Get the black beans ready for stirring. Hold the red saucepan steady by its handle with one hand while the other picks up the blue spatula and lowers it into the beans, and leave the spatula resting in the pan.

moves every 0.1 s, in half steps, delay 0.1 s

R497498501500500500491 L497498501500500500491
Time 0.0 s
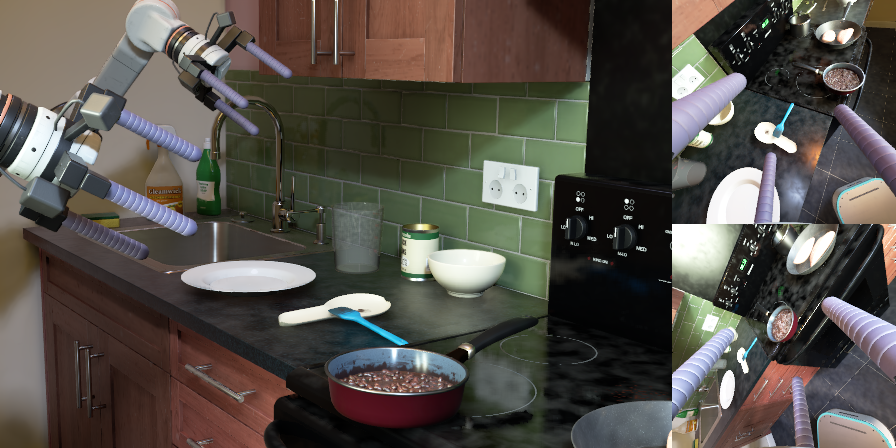C511 R459542478581548535536508407116e322534413 L470523635578553467462498407116e363542716

R504500506 L501502498502500501500
R512504515502500501483 L506508496505502503483
R531510532504500502500 L519520494508504506500
R552514549503500504491 L535534489513504514491
R563518561504500505500 L548546486517506515500
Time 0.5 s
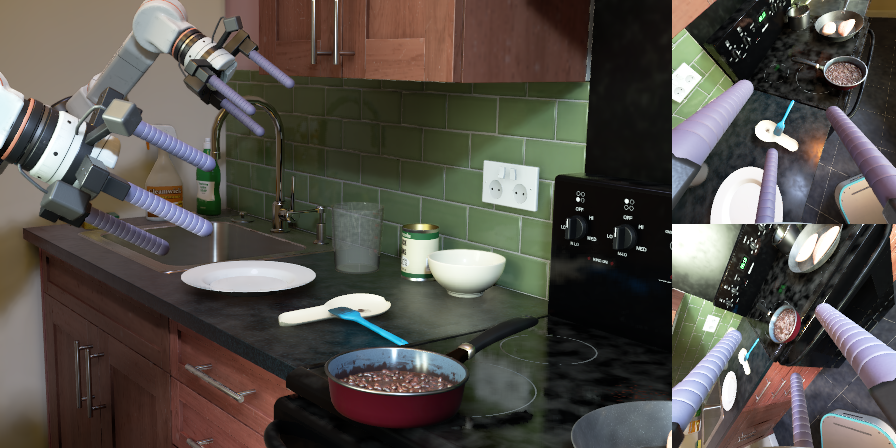C511 R465543483580548536536510407094e327531413 L473526634575558468461500408093e365539716

R569522567504500505492 L554556482519508516490
R567524568505500503500 L552558482520510519500
R567522568505500503491 L549558482520510519491
R567522568507500504500 L549562482519508516500
R567524568507500504491 L549562482517508515492
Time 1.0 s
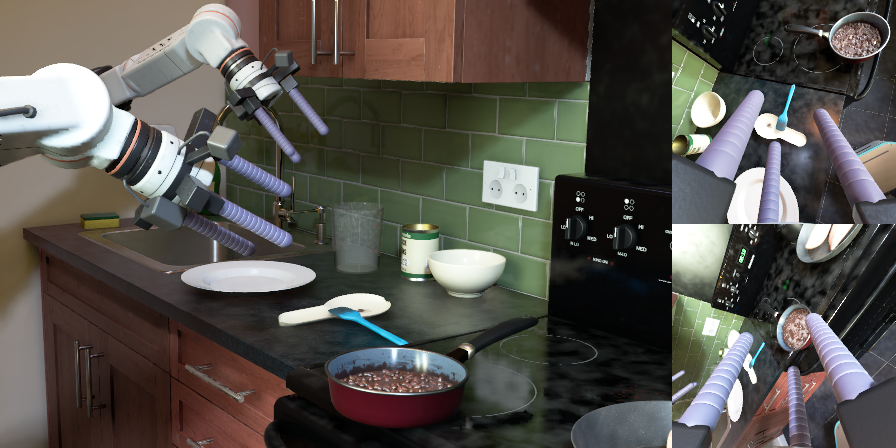C511 R484550502577550539536516408072e353522417 L488543629561575475452509413069e380523712

R567526568504500505500e596496540 L549562482514510516500
R567526568504500505492 L548564484514510516490
R569526567505500503500 L547564483514510516500
R568526566505500503493 L545564482514510516493
R566528565505502503500 L544564484514510516500
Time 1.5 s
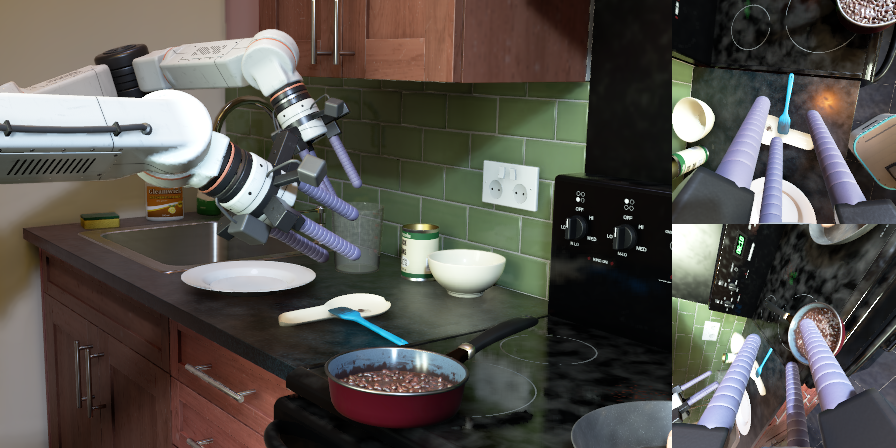C511 R504558521575552542535522409050e379520429 L503561624545587482442513419046e397512701

R566528565505502503500 L543566486514510516500
R567532563504500505500 L541568485513512518500
R567532563504500505500 L539568486513512518500
R567532563507502504500 L536570487514512521500
R565536562507502504500 L531570487514514521500
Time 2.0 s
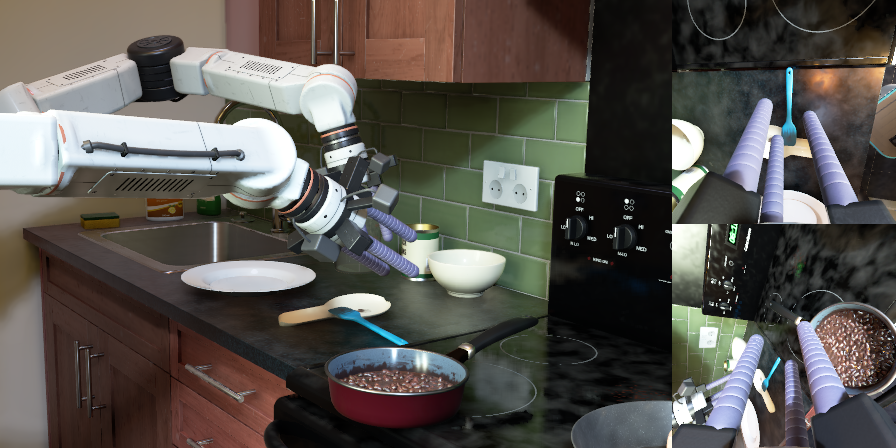C511 R523568539572554544534528410048e400523446 L515581621526596490432511428044e415508685

R564538559506500505500 L526568489514514521500
R564542559506500505500 L522566491511514522500
R560546555506502505500 L514560494511514522500
R554548548508502506500 L505552498511512519500
R543540535506500505500 L499536497509508513500
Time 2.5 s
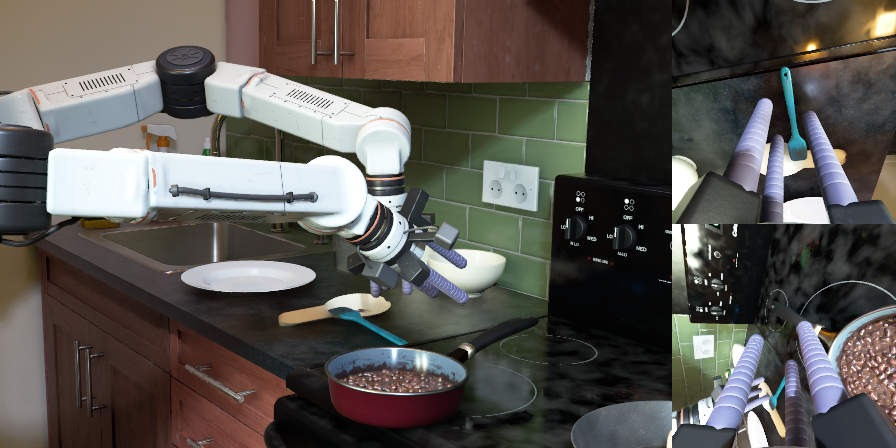C511 R541580557568556547531536412048e415532469 L522600618504600500421503439044e431514663

R524530519505500503500 L496520498505506507500
R508514506504502502500 L495506497503504504500
hold
R496498498
hold
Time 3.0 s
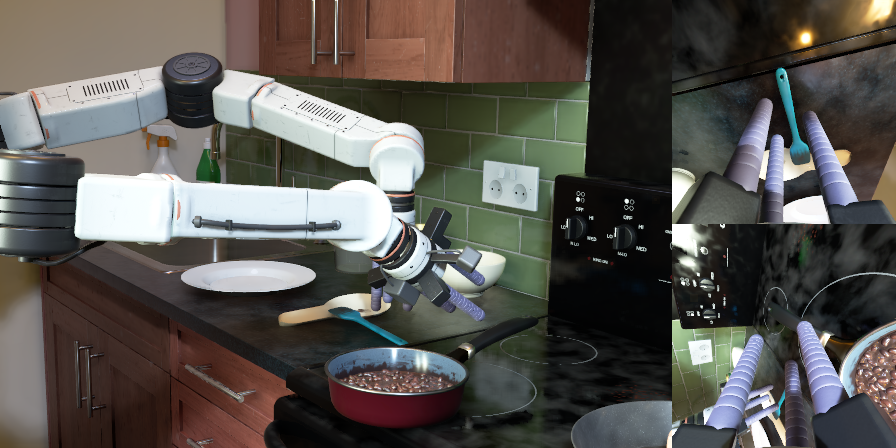C511 R547586561567556549530540413048e419539480 L522605618498600503418500442044e435517656

hold
hold
R495496497
R493494496 L494494499
R493492496
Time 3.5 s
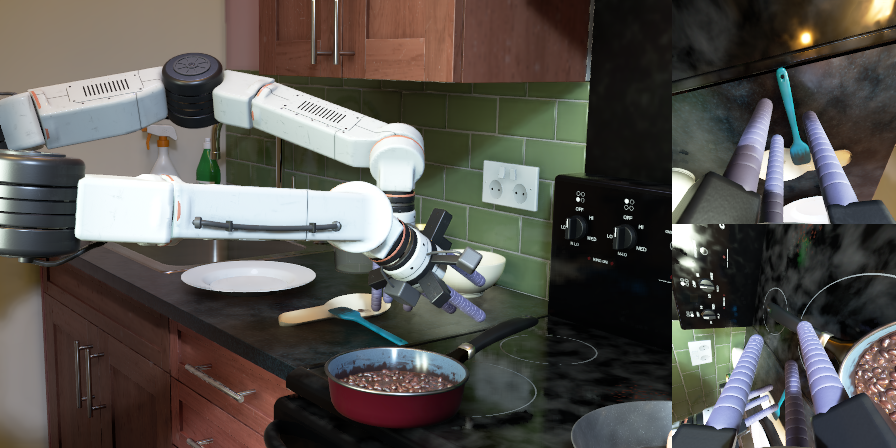C511 R547587561567556549530540413048e419539480 L522605618498600503418500442044e435517656

hold
hold
hold
R501508503 L497508496
R506518505 L497520496
R515534510 L497536496
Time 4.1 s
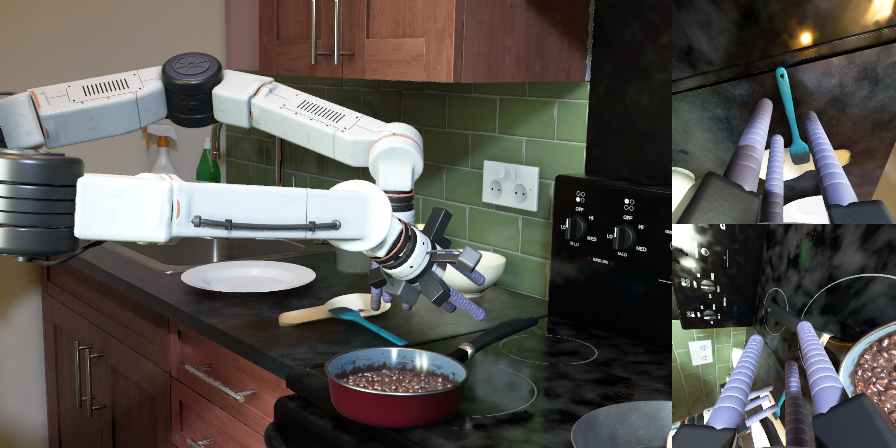C511 R547587561567556549530540413048e419539480 L522605618498600503418500442044e435517656

R524544514 L499544497
R523544516501500498500 L498540499500500500500
R518532514 L498530499
R507520508 L496516498
R499510502498500499471 L495506497500500500488
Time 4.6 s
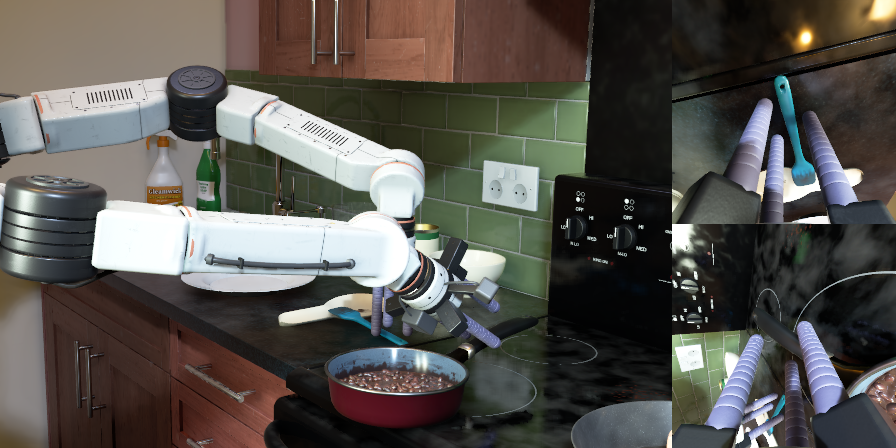C511 R554599565567556549530540413048e421549494 L522617618498600503418500442044e437523655

R496500498 L495502497
hold
hold
hold
hold
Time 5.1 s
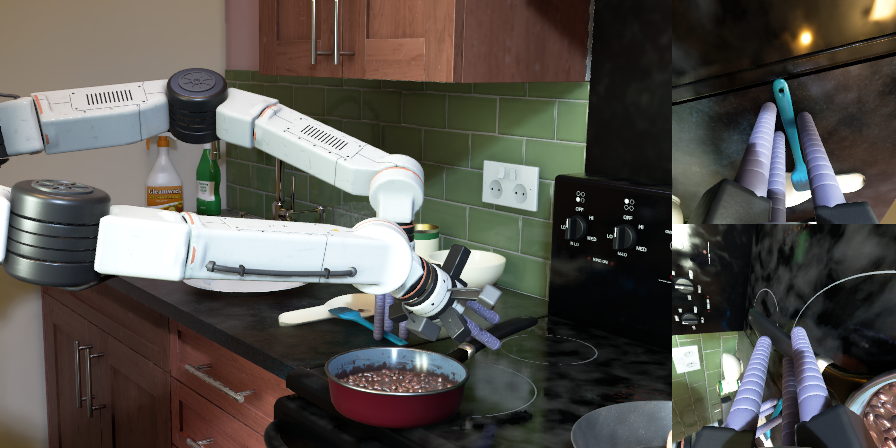C511 R554600565567556549531539413030e421549496 L522617618498600503418500442032e437524655

L496500500500500500483
hold
hold
hold
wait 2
L495498502
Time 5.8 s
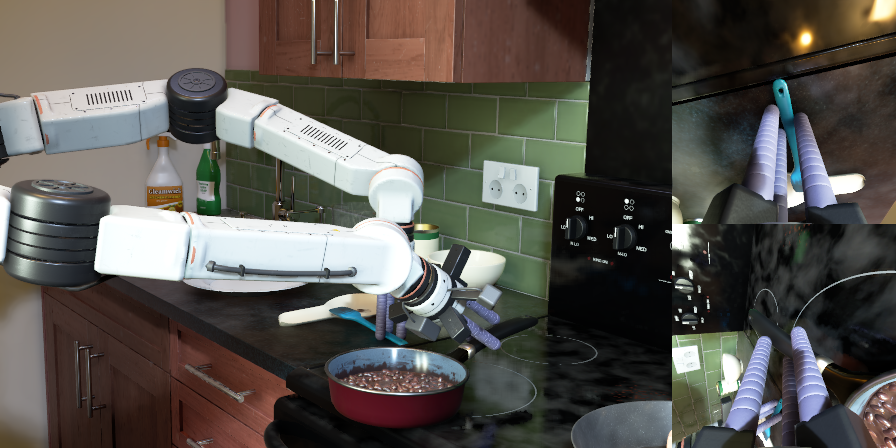C511 R554600565567556549530539413029e421549496 L522617618498600502418500442023e437524655

L493492505
L492480507
L492468507
L493458505
L495452502
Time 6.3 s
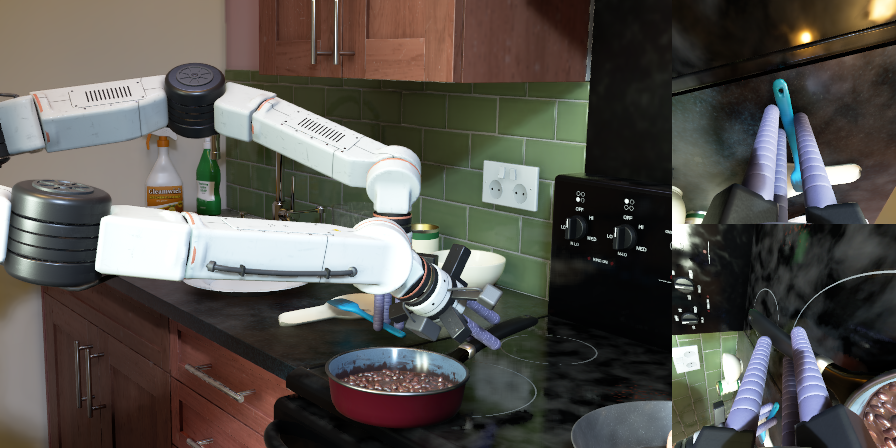C511 R554600566567556549531539413029e421549496 L521613620498600502418500442023e435521657

L496454498
L496468498
L496480498
hold
hold
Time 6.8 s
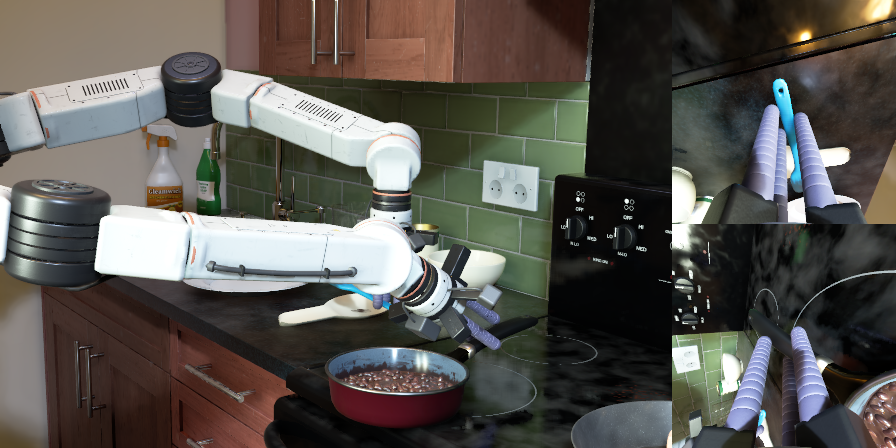C511 R554600566567556549531539413029e421549496 L520604620498600503418500442023e434517658

L498498499
hold
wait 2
R492496498
hold
R492494498
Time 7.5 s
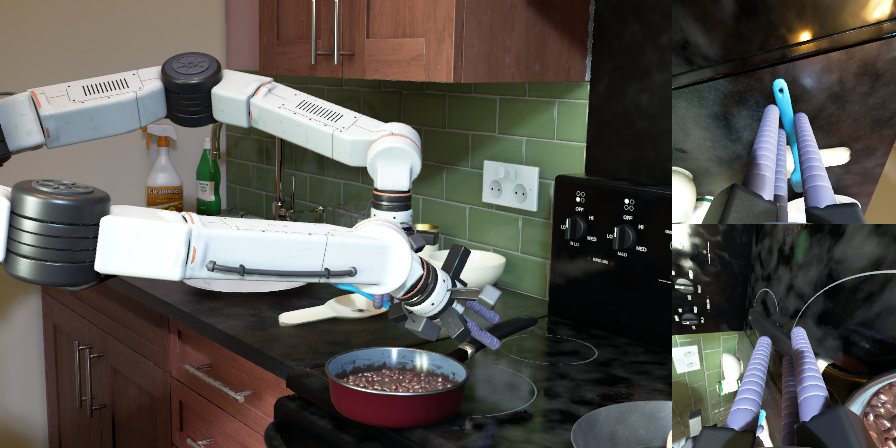C511 R554600566567556549531539413029e421549496 L521605620498600503418500442023e434517658

hold
hold
L488490487
L478482473
L465472453498504499500
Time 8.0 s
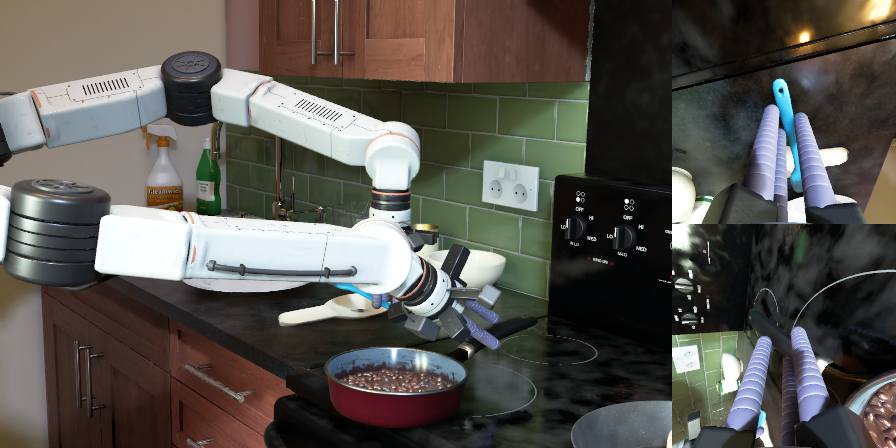C511 R554600566567556549531539413029e421549495 L520604618498600502418500442023e434516658

L451464437496508500500
L443458426492514498500
L442458419487520498500
L443458417486524497500
L444462420482528495500
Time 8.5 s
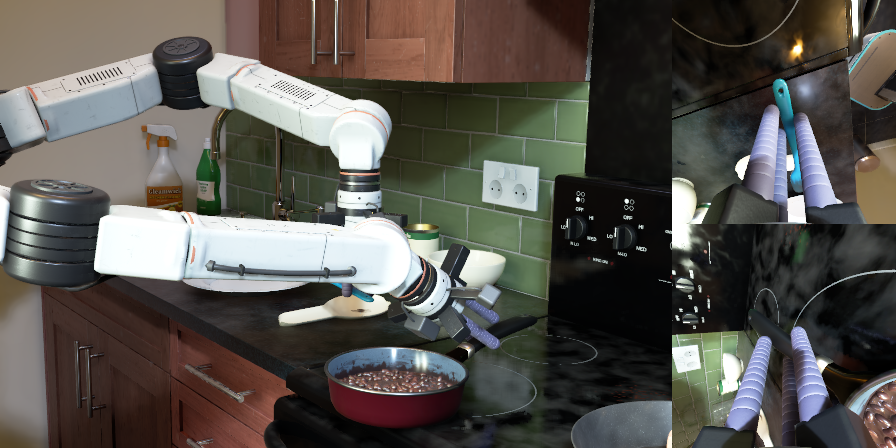C511 R554599566567556549531539413029e421549495 L506594599500600495412498453023e431509662

L445462423481530493500
L447464424481532493500
L449466425482530491500
L450470427482530491500
L452472431481530488500
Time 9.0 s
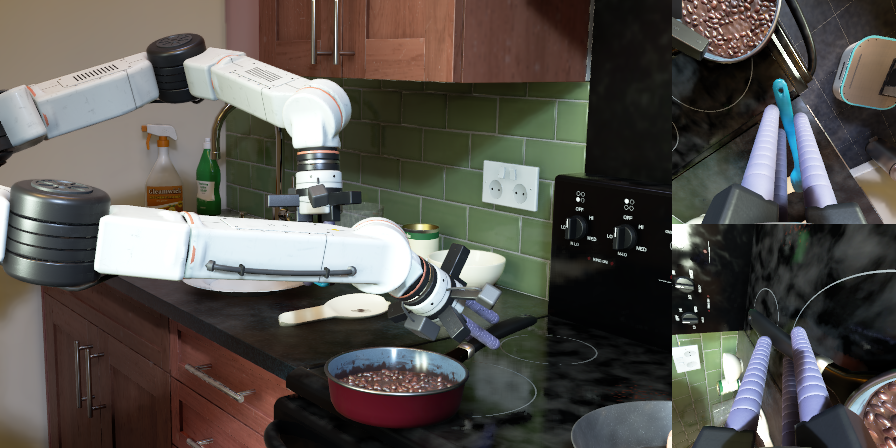C511 R554599566567556549531539413029e421549495 L492585578504598479402500481023e428507667

L455474434482530486500
R494496499 L458476436482528486500
L462480438482528486500
L465482442483528485500
L466484444484528483500
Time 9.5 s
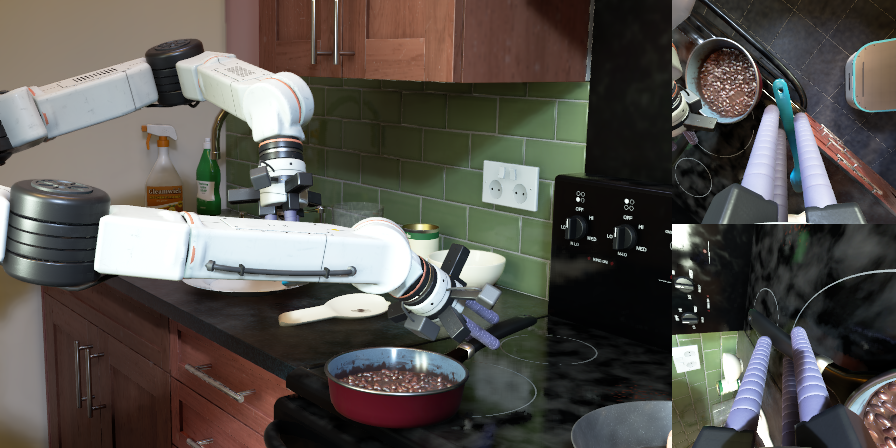C511 R554600566567556549531539413029e421549495 L482579561508592461401512508023e427509670

L468488448485528481500
L474490451485528481500
L479492453485526481500
L484496456484526478500
L490502459484526478500
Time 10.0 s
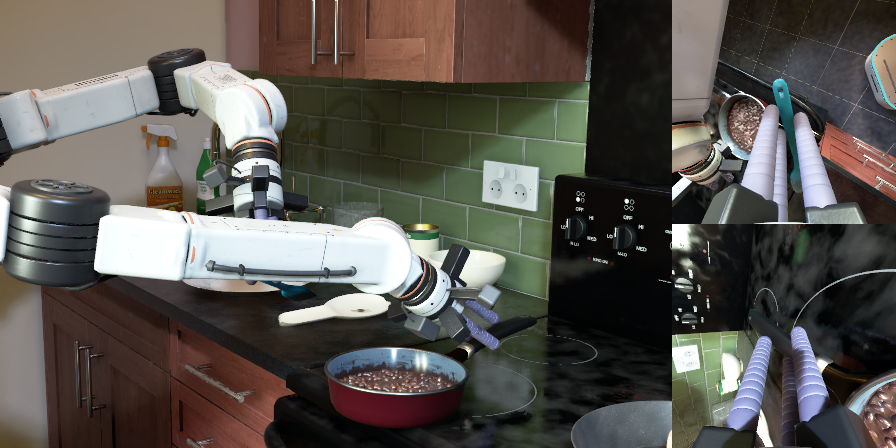C511 R554600566567556549531539413029e421549496 L475577547512583446410532530023e427513671

L492504462485524477500
L495506466485522477500
L500508469486522475500
L508512471486522475500
L512518472486522475500
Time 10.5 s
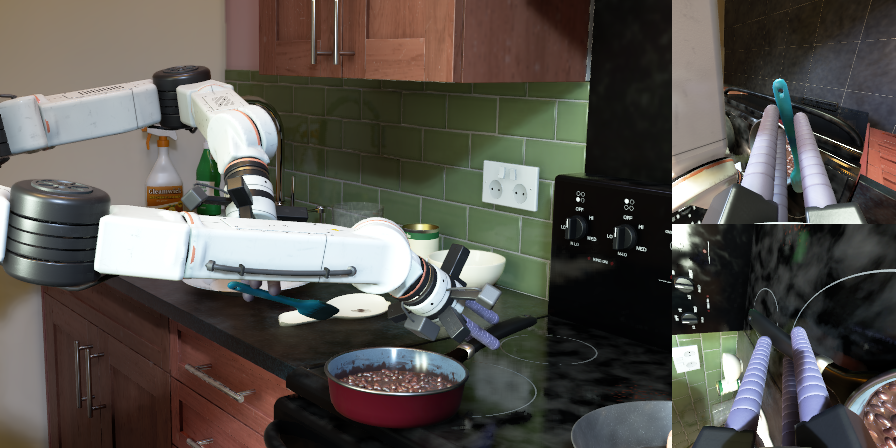C511 R554600566567556549531539413029e421549495 L475579538515572432429556543023e428520672

L523528473487520473500
L535536475487518473500
L547548479491512482500
L556556483
L551552488499500497500
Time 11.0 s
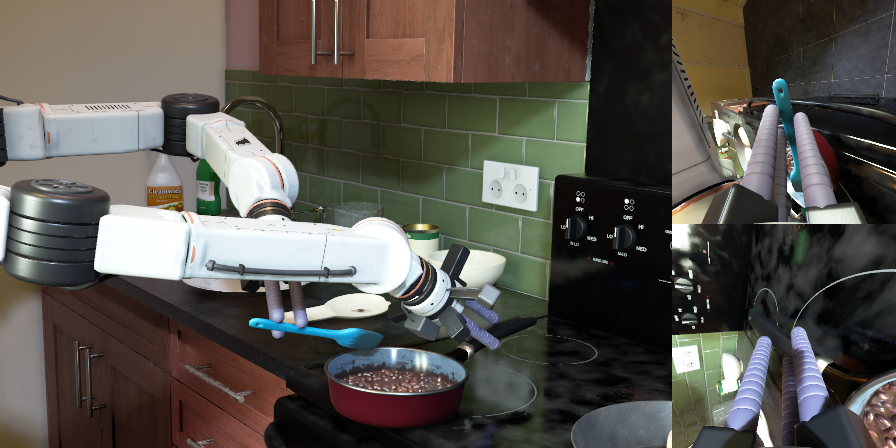C511 R554600566567556549530539413029e421549496 L485589531517561423449572546023e431533669

L541542494
L530532499
L518522500
L509512500
L502506501
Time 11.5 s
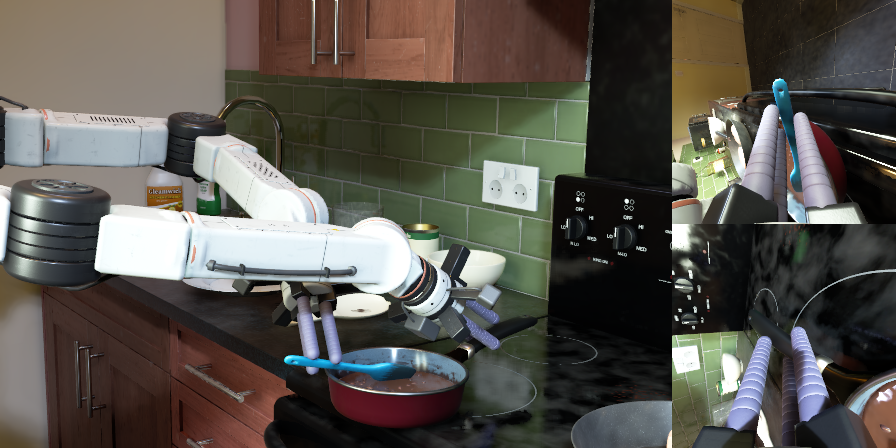C511 R554600566567556549530539413029e421549495 L495600531517561423449573546023e434541663

L500504500
hold
hold
hold
hold
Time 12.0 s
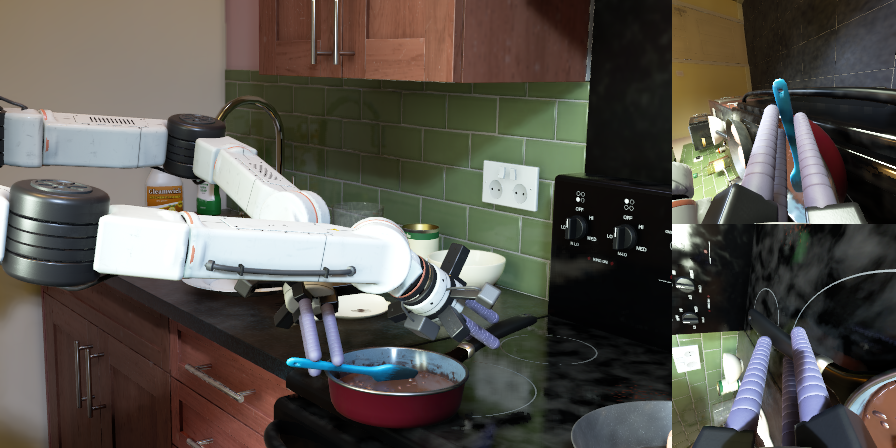C511 R554599566567556549531539413029e421549496 L495600531518561422450573546023e434542663

hold
hold
L498502499500500500513
hold
hold
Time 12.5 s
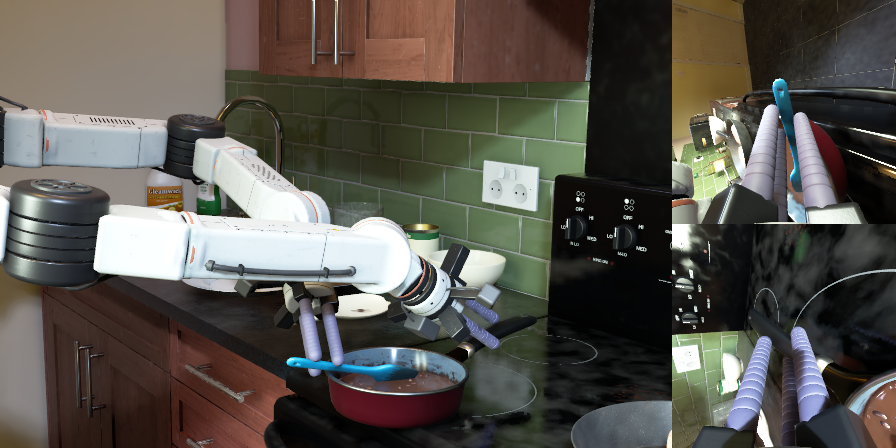C511 R554599566567556549531539413029e421549496 L495600531518560422450574545023e434542663

hold
hold
hold
R494494499501500498518 L496496500
L495494504
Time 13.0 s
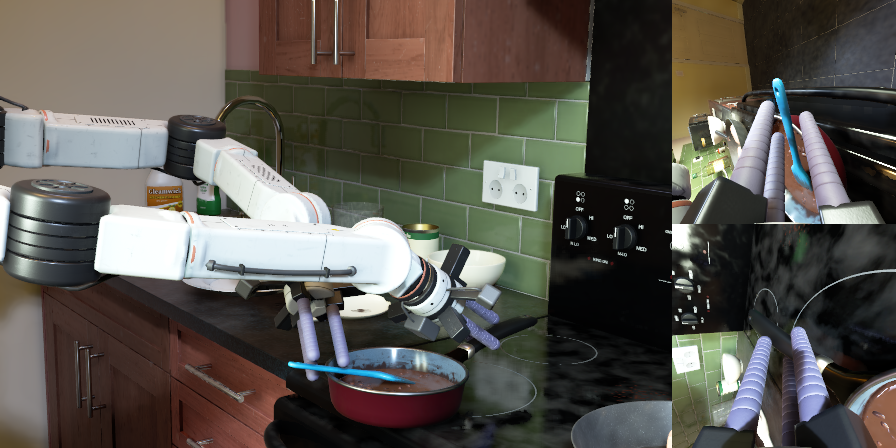C511 R554600566567556549530539413029e421549495 L495601531518560422449573546036e434542663

L493488510
R495496497500500500500 L486474524
L477462540
R492496498 L469454556500494496500
R491494500 L461450563499490493500
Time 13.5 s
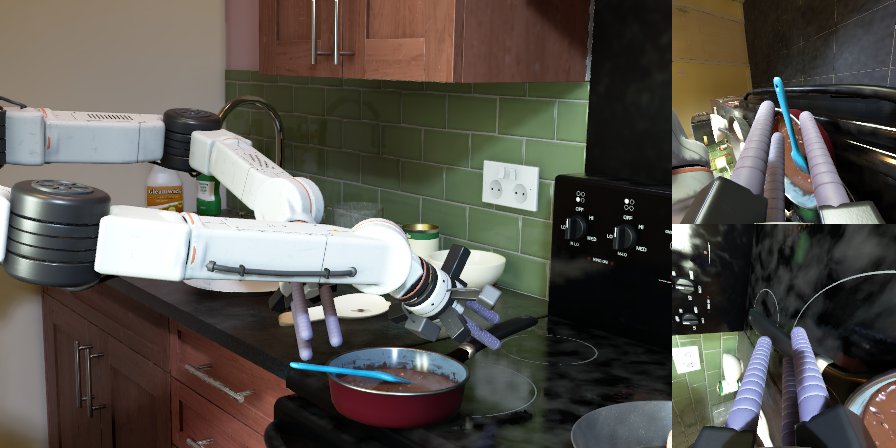C511 R554600566567556549530539413032e421549495 L492595538519560423450574545036e431540669

R488488496 L454450564500490491500
R485480490 L452456563500490491500
R473464477 L452464559501490494500
R457448469 L453470552500492496500
R446442457 L463478537
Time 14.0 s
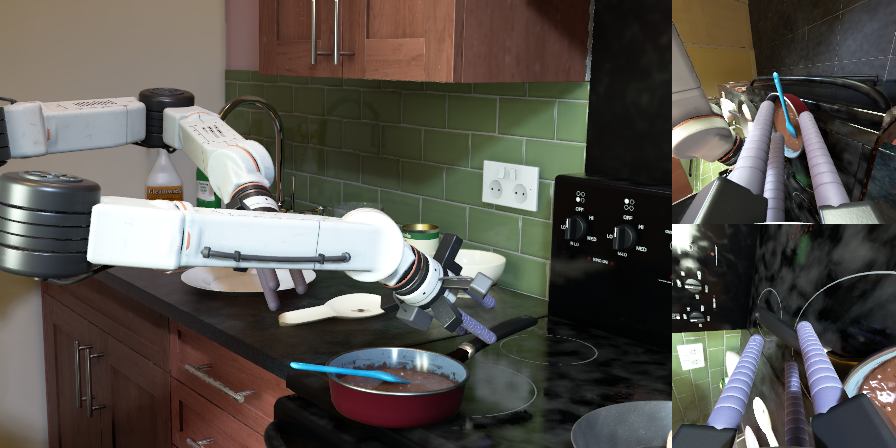C511 R549592562568556549530539413048e420543483 L479582558532558425451578539036e414531692

R437444452499500502500 L474486520
R432450448 L487494509
R432458445500498504500
R443472453
R460482468 L496500498501500498500
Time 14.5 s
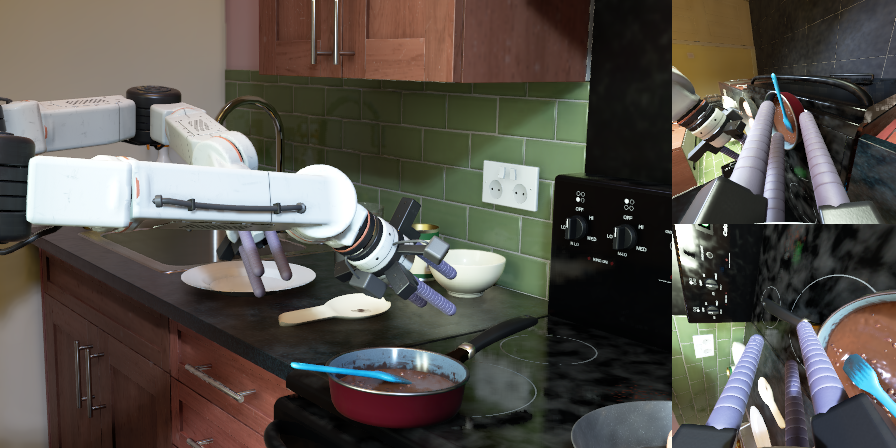C511 R534581549567557548530539413048e412533463 L476580561532558425451578539036e410530695

R477490484
L498498499
hold
hold
L496498498
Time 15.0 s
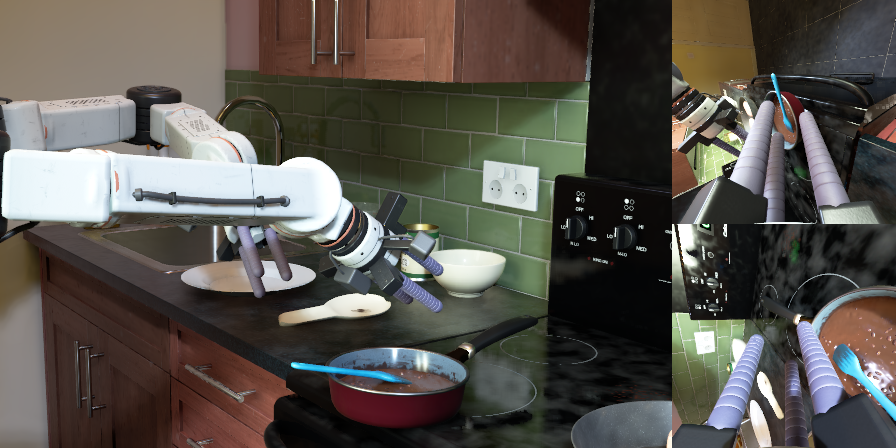C511 R530579546566557549530539413048e409531457 L476580561533558425452578539036e410530695

hold
hold
R498498499 L496498498
hold
L496498498
